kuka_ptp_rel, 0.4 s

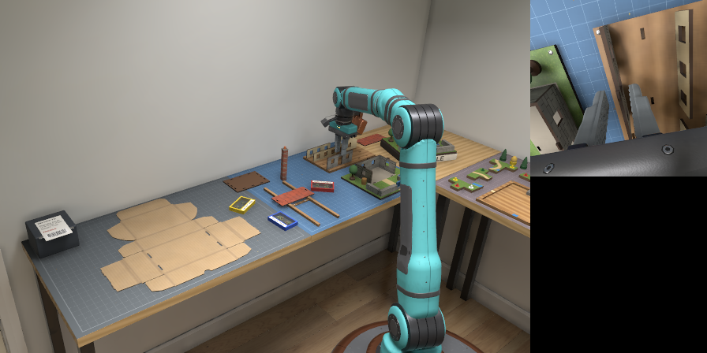R joints 25 14 91 0 75 65, 723 -310 76, 0 0 -100, 100 0 0, 24. Base. Camera -553 1078 942, 69 -55 -47, -61 -79 3

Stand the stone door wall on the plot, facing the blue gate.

PTP_REL {A1 0.02, A2 0.30, A3 1.16, A4 0.00, A5 -1.46, A6 -0.01}
